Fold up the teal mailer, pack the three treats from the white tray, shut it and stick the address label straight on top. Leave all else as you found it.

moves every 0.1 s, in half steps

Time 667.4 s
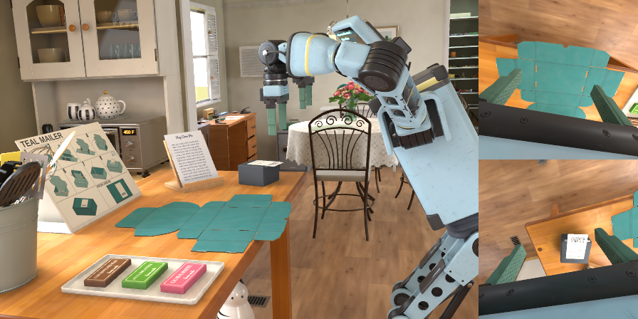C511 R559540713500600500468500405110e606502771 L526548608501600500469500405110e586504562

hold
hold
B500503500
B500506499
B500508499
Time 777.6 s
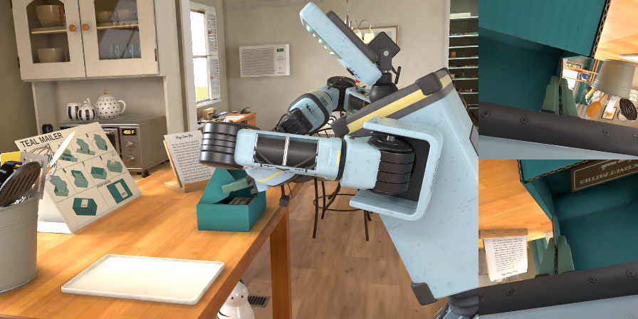C511 R499577634421558523471498404002e584528683 L487582584407528523476502403002e490540517

R506508499503500507500e502506502 L505510497502500509500e506494518
hold
hold
R500502500
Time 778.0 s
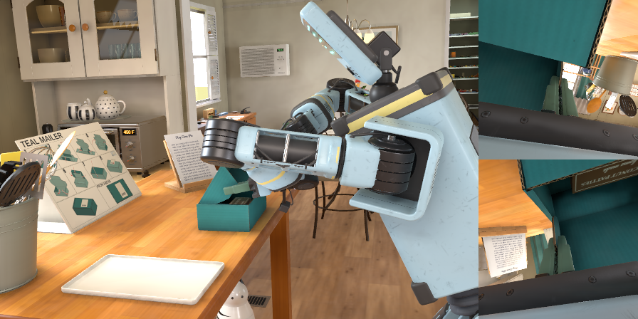C511 R499578634419554523472498404002e584529683 L487583584406524524476502403002e490539519

R502502500500500498520
R508500500500502498500
R515494497
R526484494
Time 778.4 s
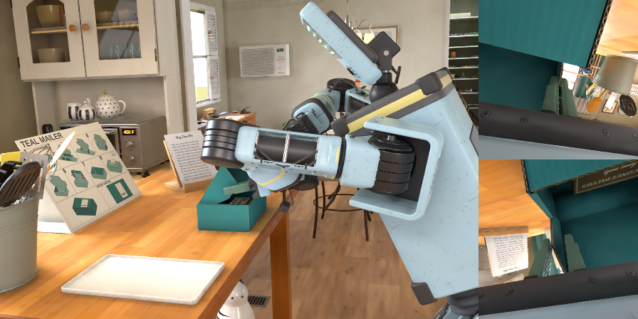C511 R501578633420555524471498404022e585528683 L487583584406523524476502403002e490539520

R534474493500498498540
R530464503508484490500
R522460513517468477500e564460518
R507464522521458472500e565458512
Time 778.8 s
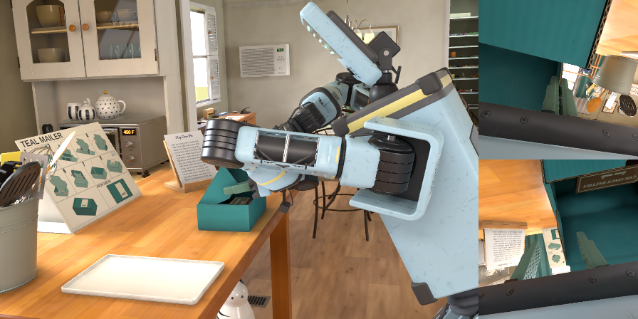C511 R508571634422560518483507402062e594523686 L487583584406523524476502403002e490539520

R496468526521454470500
R490470526521452470500
R488470526523452470500
R487472522523452470500
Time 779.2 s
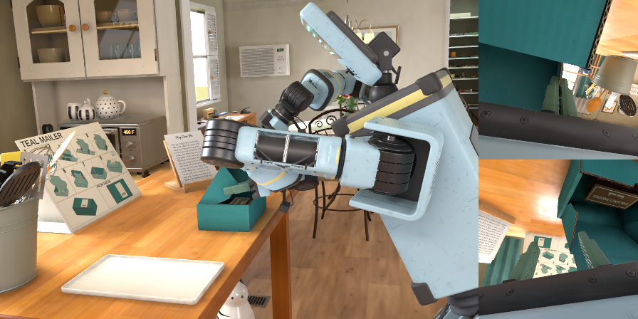C511 R506564640433574503520522405062e602517687 L487583584406523524476502403002e490539520

R486470515523452470500
R486470509523452470500
R483472504523452470500
R480472498523452470500
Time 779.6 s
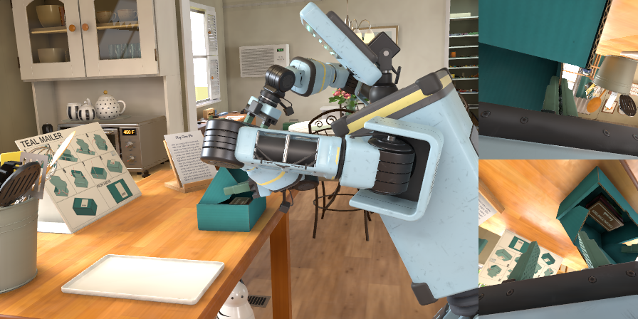C511 R503557643452587496557528423062e596514683 L487583584406523524476502403002e490539520

R479470495525452471500e440478456
R477470493525454471500e438476447
R476468487523454470500e434478438
R472472471523454472500
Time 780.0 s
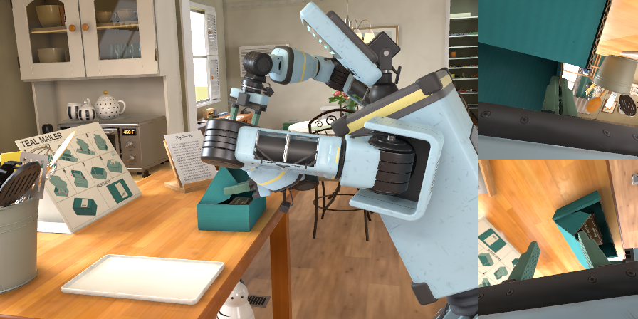C511 R498551641474597499586522453062e582510672 L487583584406523524476502403002e490539520

R470476450522458476500
R472488416514474485500
R477502390e451488426
R482508398e465488437
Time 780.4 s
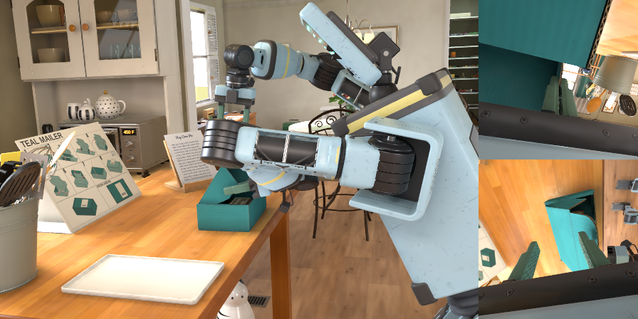C511 R492548624486599504595515474062e568507655 L487583584406523524476502403002e490539520

R485506419
R492502455
hold
hold
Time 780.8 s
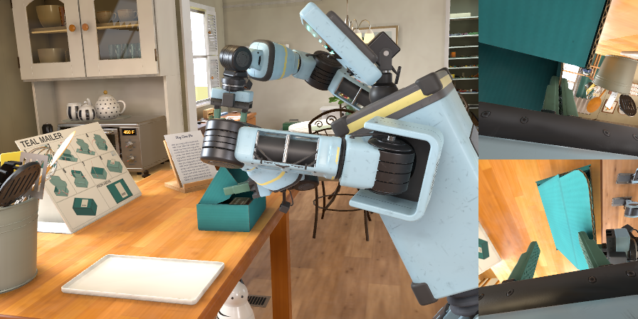C511 R490549613485599505595515474062e564507648 L487583584406523524476502403002e490539520

hold
R498504471
R502510445
R515522450
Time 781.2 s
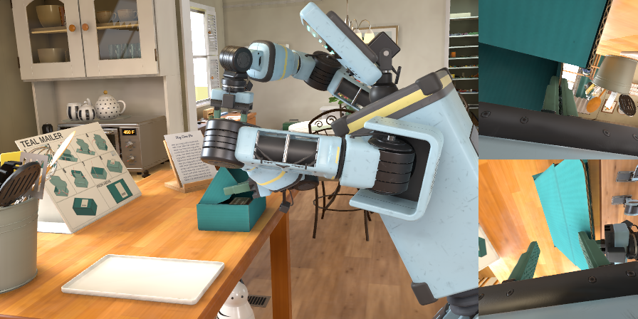C511 R490550608485599505595515474062e563507645 L487583584406523524476502403002e490539520

R530532476
R531544490e511500523
R524556495e506506520
R511560498
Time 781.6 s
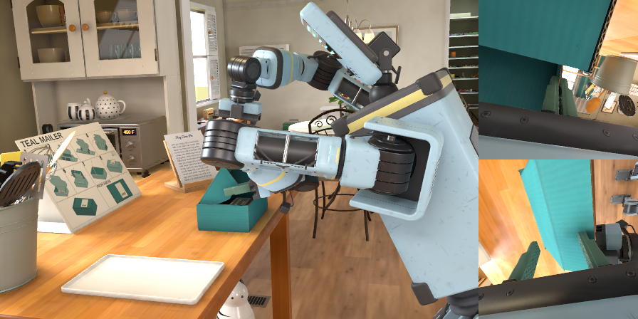C511 R496558604485599504595516474062e564507649 L487583584406523524476503403002e490540520

R500560502500500500494
R488554506500500500500
R480550508500500500489
R474542508
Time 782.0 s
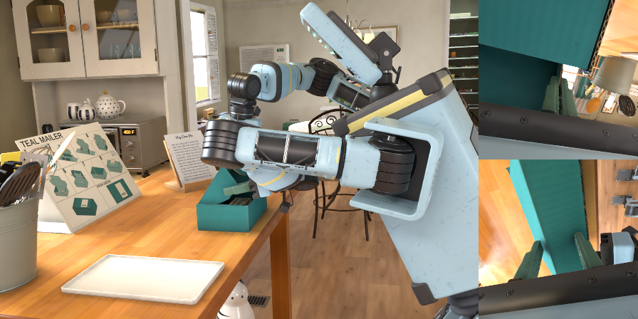C511 R494568604485599504595515474050e562512650 L487583584406524524476502403002e490540519

R467534509
R462524512e483514484
R460516514
R474506508
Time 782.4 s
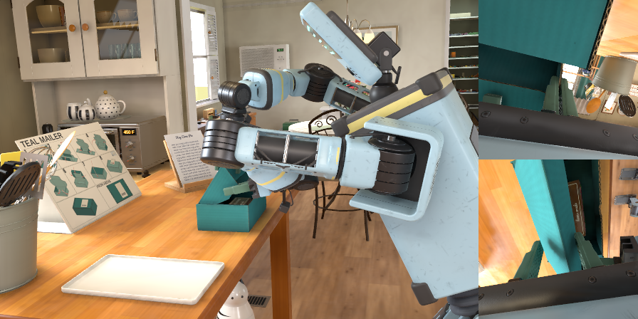C511 R487573606486599504595515474051e558516647 L487583584406524523476502403002e490539519

R491504504500500500500
R511500498498500491500
R524500495495500485500 L502502500500500500514
R517500496496500489500
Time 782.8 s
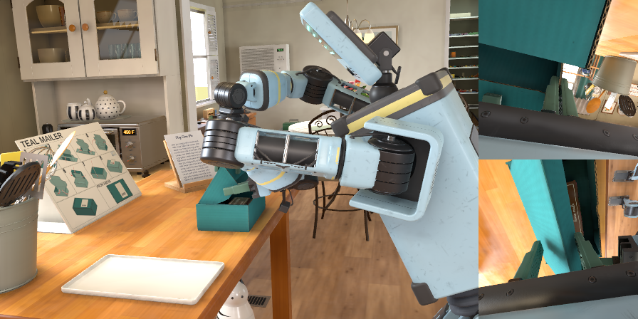C511 R489574606492600502596508474051e557517647 L487583584406524523477502403005e490539519

hold
hold
L500500500500500498500
L504502499498500491500
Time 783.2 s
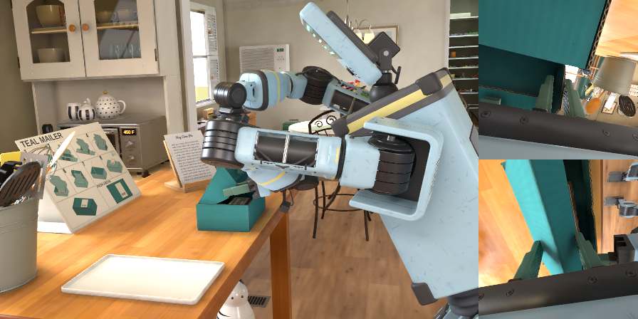C511 R489574606494600502596507474051e557518647 L487583584406525523476502403016e490540519

L509504498495500485500e501480494
L509506498494500480500e507466497
L511506498495500478500e505460495
L517510496494500472500e504466491
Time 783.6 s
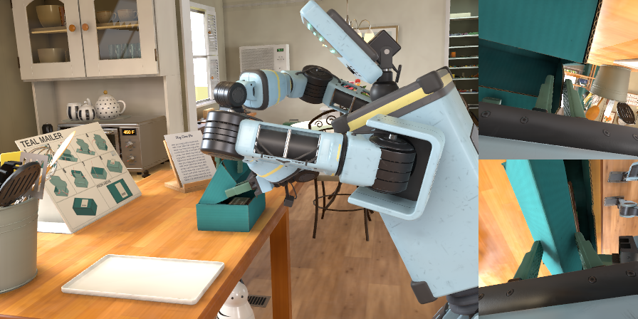C511 R489573606493600502596507474051e557517647 L489584584410538522477502403016e491534518

Re500502500 L523512489491500467500e504464480
L511500470491500467500e505454452
L496498446491500467500e499468414
L476482423493500468500e500480371
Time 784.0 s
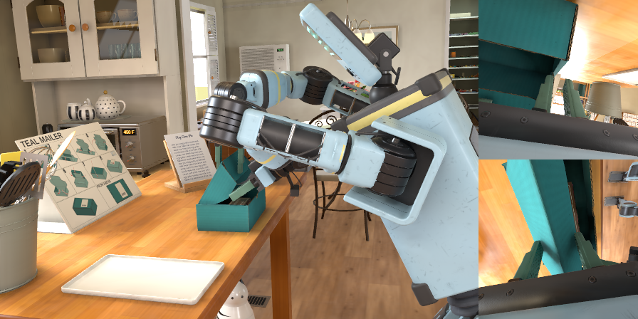C511 R490573605493600502596507474051e557517647 L492585577422560519476501403018e492526508

R500504502500502498497 L457472408491498467500
R506514499499500494509 L437466416491500465500
R511524498499500494500 L430466437491500467500
R515530497503500507500 L454480465494500480500
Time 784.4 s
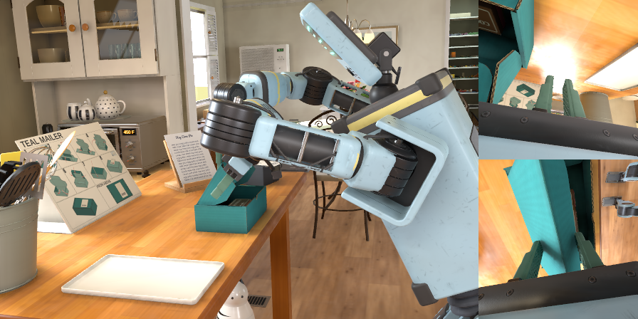C511 R490574605495600501596505473052e557518647 L482580562437576515477500403016e495526478

R517530498507500524500 L482492490497500493500
R519528498511500533500
R516526500511500535500e528470521
R515526499511500535500
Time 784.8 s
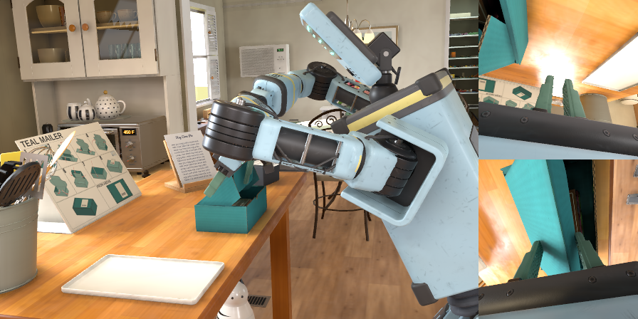C511 R494580604472596508592529474051e563514653 L478578559442580514477500403016e495526476

R515526497510500531500 L500502500
R517524496504500511500
R522518495498500491508
R522518495494500474500 L500500500
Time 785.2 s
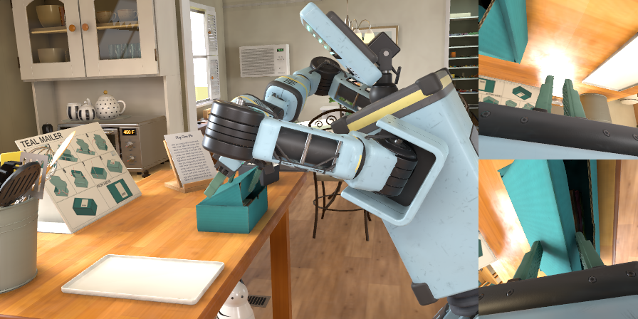C511 R497585603463592511589539475059e565511654 L478578559441580514477500403016e495526476

R517516496491498467511
R520518494490498463500
R520520494489500465507e481526494
R518522494490500469500
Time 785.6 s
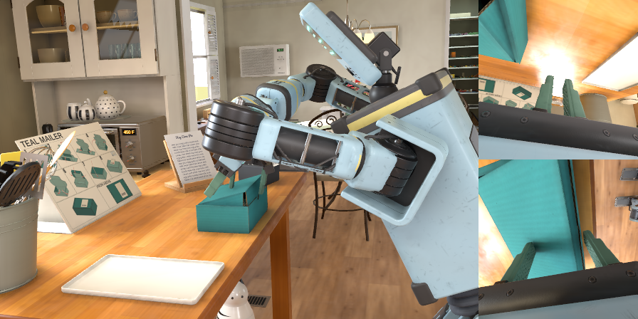C511 R501587602485599504595515473078e561517654 L478578559441580514477500403016e495526476

R515522495494500474500
R511524496496500481500
R507524497497500487500
R504516499
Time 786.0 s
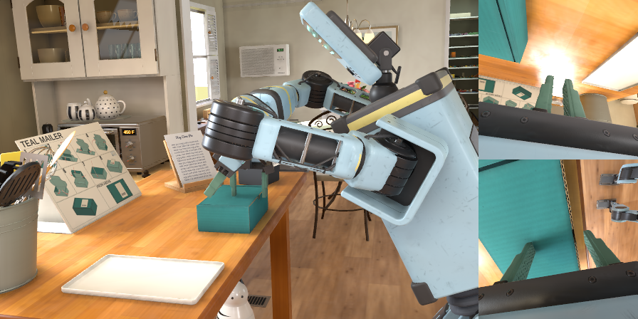C511 R503591602498600501596502473078e559521653 L478578559441580514477500403016e495526476

R502510498
hold
hold
R502488498499500496460
R505466505499500496460
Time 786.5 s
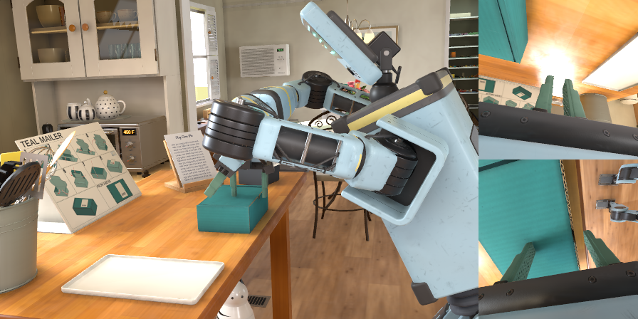C511 R503591602499600501596501473071e559521653 L478578559441580514477500403016e495526476

R512448529503502505460e529464519
R522446558507504514473e552454542
R531462583509506523500e568460562
R534482594511508525500e578472571
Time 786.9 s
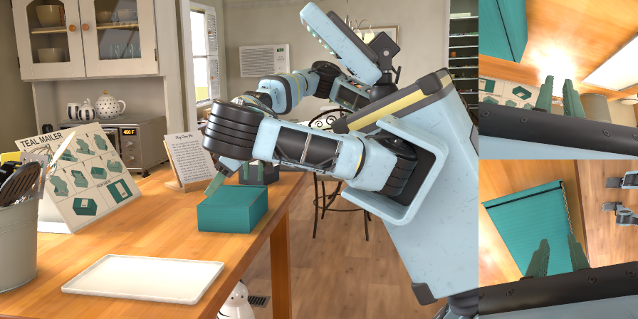C511 R507581613490599505595512471030e569513662 L478578559441580514477500403016e495526476

R537490599513510525500e583480570
R537492600513510525500e586488566 L500496500
R537488599512508527500e587506569 L500474500
R539492599513508525500e587528571 L502456502498502500500
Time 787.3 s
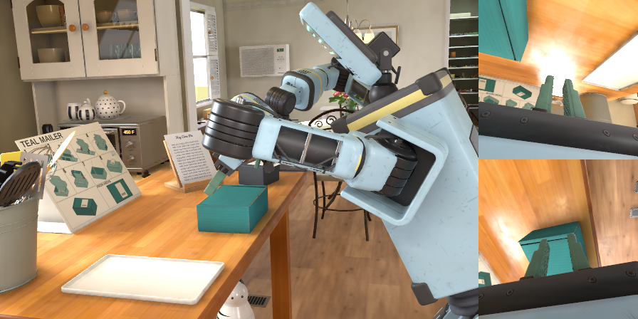C511 R514579632473595514589530467030e587511677 L478577559442580514477500403016e496525476

R537490600513508525500e590534565 L503452521493514496500
R537490600513508525500e594550564 L506462538487526493493
R537488600513508525500e600554557 L506478546487532493500
R539490601513508525500e605554546 L506494548485536493500
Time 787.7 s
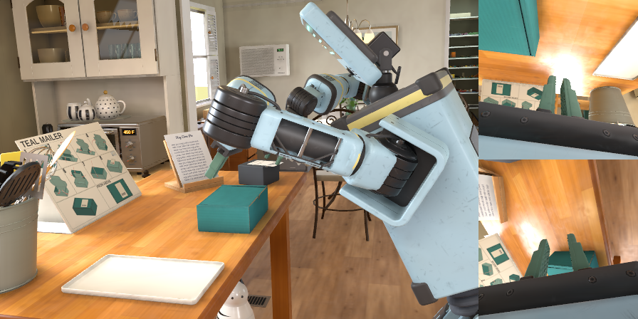C511 R524576656454585526578552465030e608522690 L479568566447583517461494408009e496521480

R538488597513508525500e606562538 L506502546485536493500
R539488599512510527500 L508504547486536491500
R539488601512510527500 L508504547486534491500
R539488601512508527500 L508504549485534493500
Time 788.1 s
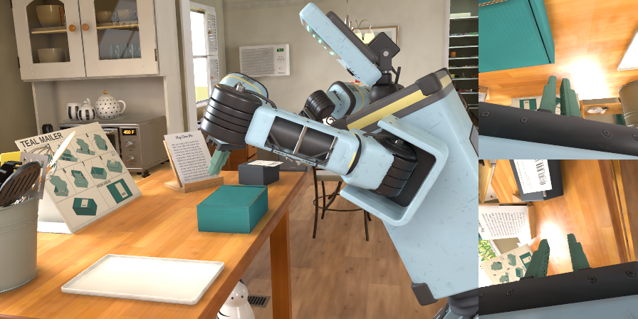C511 R533573678440571537563570466030e632536696 L481568576458588521437488423009e495520488

R540488597513508525500 L508506547485536493500
R540488595511508525500 L508504545486536491500
R532490577510508521500 L506504544486534491500
R522492556507506514500 L506504544485534493500
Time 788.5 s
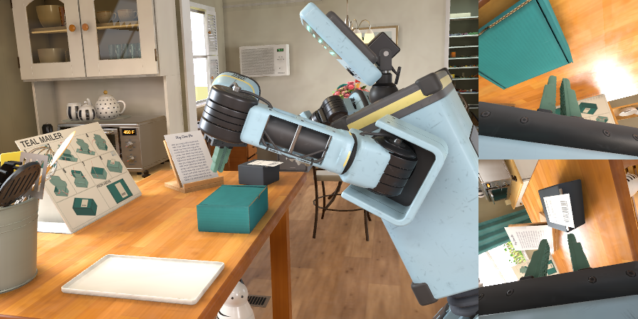C511 R541571697431556546547583470030e652548694 L482569586469593520418485444009e493521498

R512496529505502507500 L506506544487536493500
L506506544487536493500
L508504545485534493500
R498500500 L508504545485534493500
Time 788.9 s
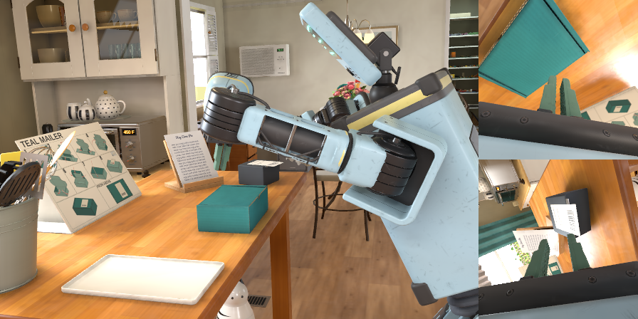C511 R543570701430553547545585471030e655550693 L484570596479596517406485469009e493523510

L506504544485536493500e507504559
L506504544485536493500e511502560
L507504543485536493500e514502565
L507504543485536493500
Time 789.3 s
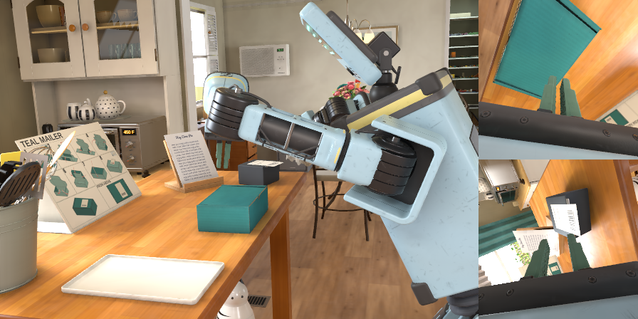C511 R542570701430553547545585471030e655550693 L486571606489599510401489497009e495524523

L507502543485534493500
L507502543487532493500
L507502534489528493500
L505502524491520496500
